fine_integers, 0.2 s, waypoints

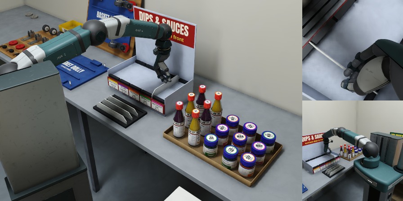R 110 -663 125, -58 -15 -80, 78 18 -60, 4, tips 15 32 125, 22 52 123, 6 52 121. Base. Camera -999 79 963, 70 -41 -58, -52 -85 -3
11022,-66337,12463,-16531,-20842,7095,431,1493,3243,12462,2220,5152,12260,575,5195,12130,0,0,0

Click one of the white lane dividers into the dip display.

10650,-66470,11192,-16477,-20833,6988,2516,1496,3236,12462,2569,7307,12761,674,7351,12929,1,0,1
